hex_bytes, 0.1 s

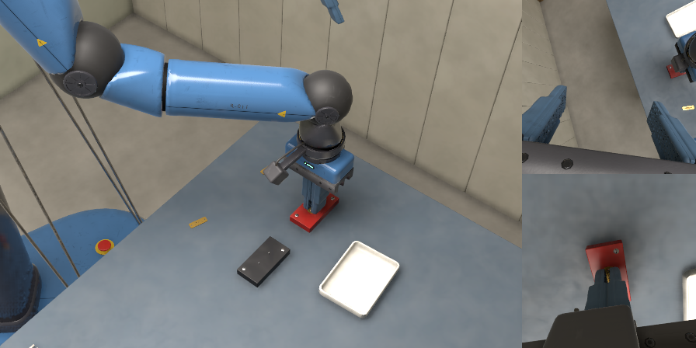R 89 906 739, 0 100 0, 78 0 -63, 4. L 156 628 896, 44 86 -25, -87 34 -36, 94. Camera 931, 0 75 66, 100 0 0

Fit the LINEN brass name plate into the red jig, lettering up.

8038017E3800800800ECB7FF800800800800800000
